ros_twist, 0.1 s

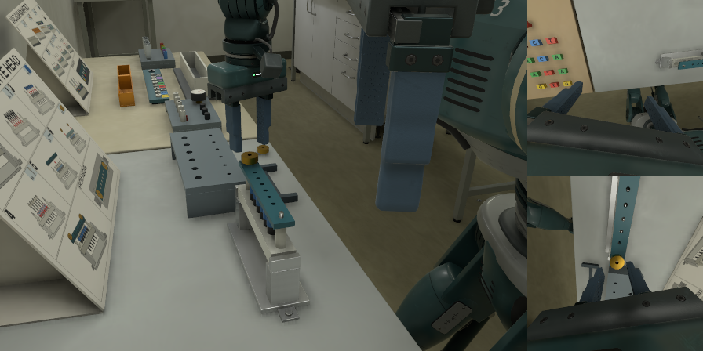R 397 -57 166, -1 1 -100, 76 65 0, 40. L 273 352 341, 0 0 -100, 0 -100 0, 110. Base. Camera 325 633 458, 7 -89 -46, -100 -7 0

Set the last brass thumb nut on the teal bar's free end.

right_twist: {linear: {x: 0.005, y: -0.189, z: -0.022}, angular: {x: 0.27, y: 0.19, z: 0.51}}
right_gripper: {position: 0.040}
left_twist: {linear: {x: 0.000, y: 0.000, z: 0.000}, angular: {x: 0.00, y: 0.00, z: 0.00}}
left_gripper: {position: 0.110}
cmd_vel: {linear: {x: 0.000, y: 0.000}, angular: {z: 0.00}}
